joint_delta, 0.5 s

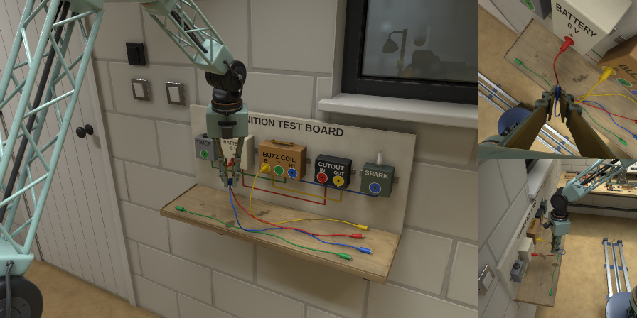R joints 6 26 108 6 42 -40, 745 -52 168, 9 6 -99, 50 -87 -1, 13. Torso joints 83. Camera -186 -646 706, 79 47 -39, 50 -86 -3

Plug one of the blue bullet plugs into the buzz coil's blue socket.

R581526418464552701487
